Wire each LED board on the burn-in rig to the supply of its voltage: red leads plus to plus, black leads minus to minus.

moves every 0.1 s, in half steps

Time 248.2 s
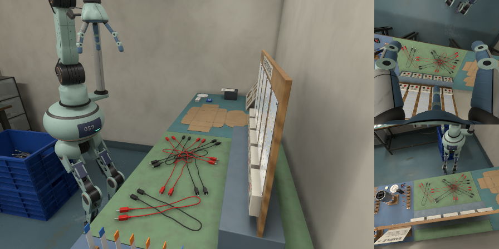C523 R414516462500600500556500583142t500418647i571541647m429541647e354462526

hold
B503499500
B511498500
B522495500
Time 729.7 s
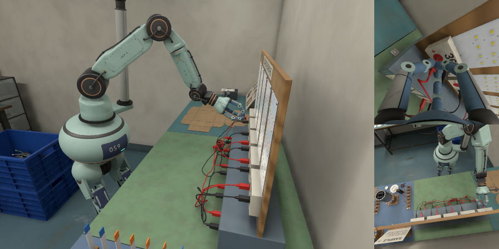C523 R564598493587542475495456410002t500489645i502502641m490509646e466497494

R522504493
R526504493
R526504493
R526504493
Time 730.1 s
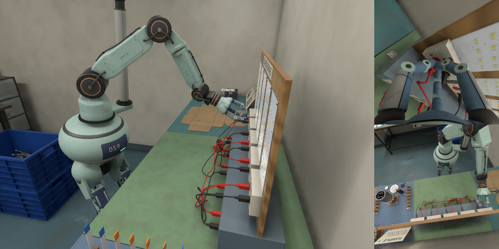C523 R567598492587542475495456411002t500489645i502501640m490509646e467499493

R515506495
R505506498
R500506500
R498504499
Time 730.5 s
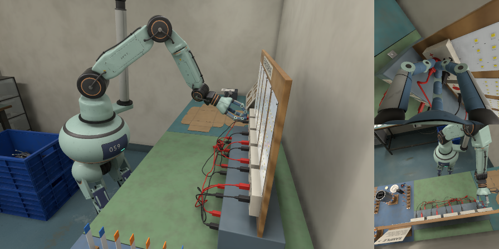C523 R567598493587542475495456411002t500489645i502502641m490509646e467498493

hold
hold
R503504499t500512494i490494493m515489491
Rt500499500i499500500m501500500
Rt500498500i502501500m498501500
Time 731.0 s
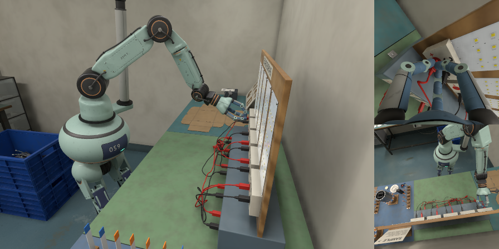C523 R567598493587542475495456410004t500488646i502502641m489510646e467498493

R500500500501502503500t500496500i504502501m497502500
R488492504504514508500t500491500i511506502m492503499
R470484510506526513500t500490500i515508504m490502500
R450478520506532517500t500492501i513507504m493501500
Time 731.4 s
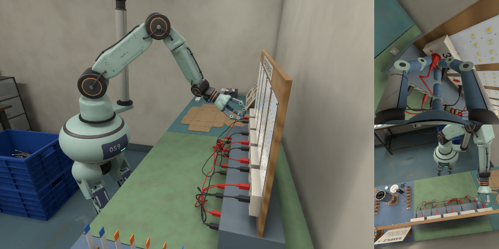C523 R562596494580548465486458410024t500478646i513508644m482512646e465496496

R433480526508534518500t500499501i506503504m498498501
R422490526510534519500t500507498i494497499m508494497
R421502524511534517500t500504500i499500501m503498500
R424516521511534515500t500507498i492496497m508495497
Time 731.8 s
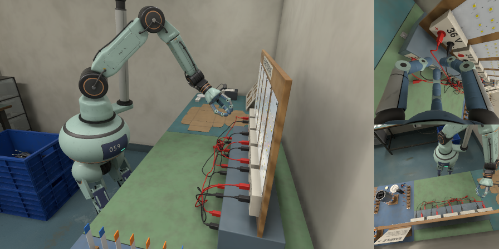C523 R545595498563560451469462413019t500482645i514508645m485509645e458489502

R427528517511534515500t500512495i485491491m515491492
R434542510511534515500t500501499i498498499m503498499
R443556504514534514500t500495502i507504503m494503503
R458568497514532514500t500492504
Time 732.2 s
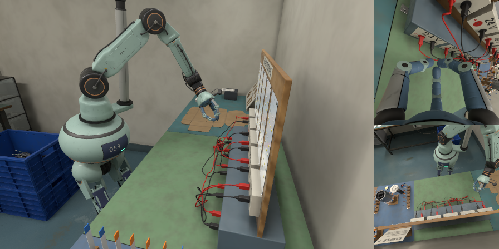C523 R531605500543571444452466419013t500483645i511507644m488507644e458491506

R474574490517532513500
R489574483517534511500
R501568479516534508500
R507554481516532508500i501500501
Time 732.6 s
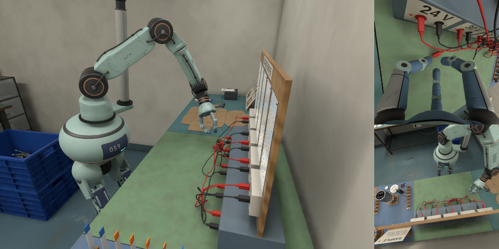C523 R528619497526579445437471428022t500481646i516509646m484509646e466500506

R508536486517530506500
R505518493511518504500
hold
R500500500
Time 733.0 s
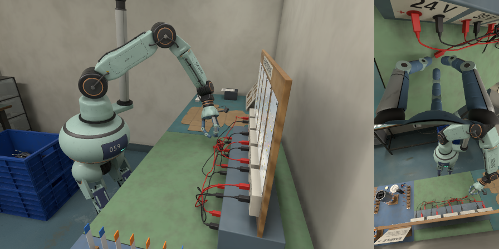C523 R529625495515584448428473436022t500481646i517509647m483509646e469504504

hold
R501500498498500499500
R499506497486502497500
R499510497475502493500
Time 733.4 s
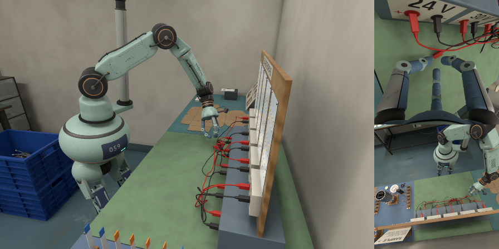C523 R529625494515582445427472437022t500481646i517509647m483509646e470506505

R499512497469502492500
R498514495467502492500
R498514495467502492500
R498514493469502492500
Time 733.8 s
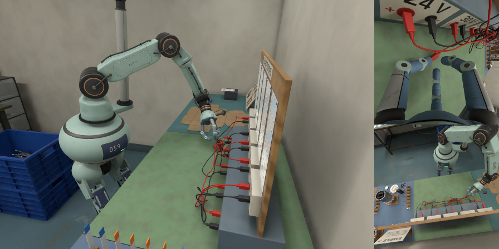C523 R529628493519563425424461448022t500481646i517509647m483509646e473515513

R503520486481500495500
R507526477
R505528476
R504528484
